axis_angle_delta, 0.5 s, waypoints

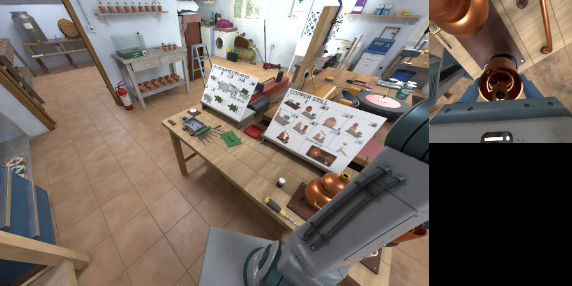R 266 -386 191, -1 1 -100, 46 -89 -1, 79. Base. Camera 4 166 690, 70 15 -70, 21 -98 0

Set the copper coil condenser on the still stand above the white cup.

position: 0.2 -0.5 -0.7; rotation: -0.48 -0.14 0.87 0.8; gripper: 6.9
base: 0.0 0.0 0.0
